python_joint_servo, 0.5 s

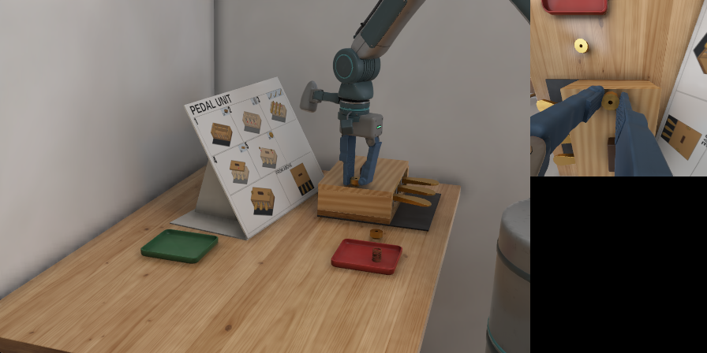R joints -62 43 98 0 40 75, 301 504 94, -1 -1 -100, 23 97 -1, 24. Torso joints 253. Base. Camera -1160 123 561, 89 35 -30, 38 -93 2
arm.servo_j([-1.076, 0.749, 1.710, 0.008, 0.692, 1.304])
arm.gripper.move(0.024)
torso.move(0.253)
base.move(0.000, 0.000, 0.000)

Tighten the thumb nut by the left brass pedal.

arm.servo_j([-1.059, 0.744, 1.722, -0.008, 0.685, 2.476])
arm.gripper.move(0.020)
